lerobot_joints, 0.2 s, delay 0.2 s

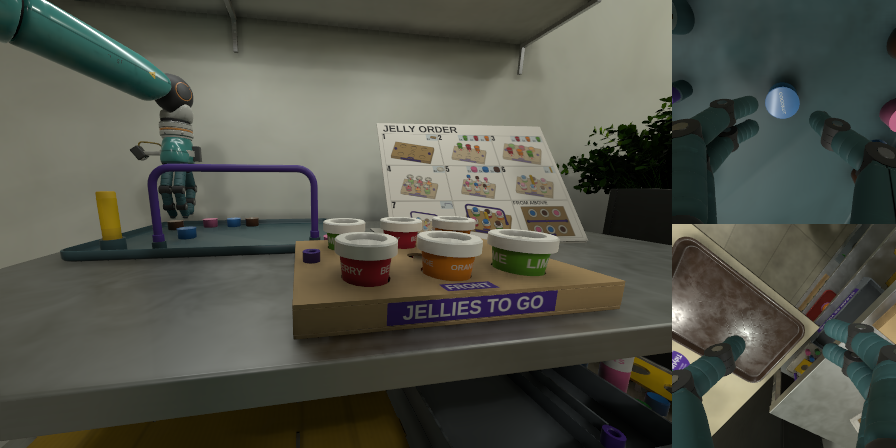R joints 153 80 -96 110 125 -97 -31, 420 -207 241, 0 0 -100, -1 100 0, 67, tips 0 -43 145, 12 42 146, -12 42 147. L joints 100 125 -91 85 -69 81 36, 323 665 68, 0 -1 -100, 56 83 -1, 43, tips 0 31 146, 12 -30 146, -12 -30 147. Torso joints 389. Base. Head 43 9. Camera 164 63 122, 72 67 -16, 68 -73 0
{"right_j1.pos": 153.0, "right_j2.pos": 80.5, "right_j3.pos": -96.1, "right_j4.pos": 109.9, "right_j5.pos": 124.9, "right_j6.pos": -96.8, "right_j7.pos": -30.5, "right_grip.pos": 53, "right_thumb_x.pos": 0.0, "right_thumb_y.pos": -42.5, "right_thumb_z.pos": 145.4, "right_index_x.pos": 11.5, "right_index_y.pos": 41.7, "right_index_z.pos": 146.4, "right_middle_x.pos": -11.5, "right_middle_y.pos": 42.1, "right_middle_z.pos": 146.6, "left_j1.pos": 100.2, "left_j2.pos": 125.5, "left_j3.pos": -91.0, "left_j4.pos": 85.2, "left_j5.pos": -68.7, "left_j6.pos": 80.8, "left_j7.pos": 36.3, "left_grip.pos": 34, "left_thumb_x.pos": 0.0, "left_thumb_y.pos": 30.8, "left_thumb_z.pos": 145.6, "left_index_x.pos": 11.5, "left_index_y.pos": -29.7, "left_index_z.pos": 146.5, "left_middle_x.pos": -11.5, "left_middle_y.pos": -29.8, "left_middle_z.pos": 146.8, "t1.pos": 389.4, "forward.pos": 0.0, "left.pos": 0.0, "turn_left.pos": 0.0, "pan.pos": 43.0, "tilt.pos": 9.4}

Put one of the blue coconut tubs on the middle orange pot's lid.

{"right_j1.pos": 153.0, "right_j2.pos": 80.4, "right_j3.pos": -96.1, "right_j4.pos": 109.9, "right_j5.pos": 124.9, "right_j6.pos": -96.8, "right_j7.pos": -30.5, "right_grip.pos": 54, "right_thumb_x.pos": 0.0, "right_thumb_y.pos": -42.8, "right_thumb_z.pos": 145.4, "right_index_x.pos": 11.5, "right_index_y.pos": 42.1, "right_index_z.pos": 146.4, "right_middle_x.pos": -11.5, "right_middle_y.pos": 42.6, "right_middle_z.pos": 146.5, "left_j1.pos": 99.7, "left_j2.pos": 125.4, "left_j3.pos": -91.7, "left_j4.pos": 85.9, "left_j5.pos": -68.8, "left_j6.pos": 79.2, "left_j7.pos": 36.7, "left_grip.pos": 34, "left_thumb_x.pos": 0.0, "left_thumb_y.pos": 30.7, "left_thumb_z.pos": 146.0, "left_index_x.pos": 11.5, "left_index_y.pos": -29.7, "left_index_z.pos": 146.5, "left_middle_x.pos": -11.5, "left_middle_y.pos": -29.7, "left_middle_z.pos": 146.9, "t1.pos": 389.4, "forward.pos": 0.0, "left.pos": 0.0, "turn_left.pos": 0.0, "pan.pos": 43.0, "tilt.pos": 9.4}
